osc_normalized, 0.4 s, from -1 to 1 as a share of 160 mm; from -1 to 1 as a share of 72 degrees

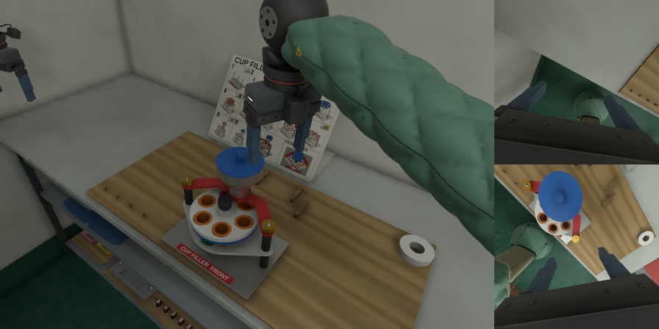R 597 -366 336, 1 0 -100, 72 -70 0, 80. L 713 403 238, 0 0 -100, 0 -100 0, 110. Base. Camera 167 -450 647, 75 24 -62, 33 -94 4

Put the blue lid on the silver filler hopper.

[-0.057, -0.074, 0.006, 0.000, 0.000, 0.000, -0.45, 0.004, 0.001, -0.004, 0.000, 0.000, 0.000, -1.00, 0.000, 0.000, 0.000]
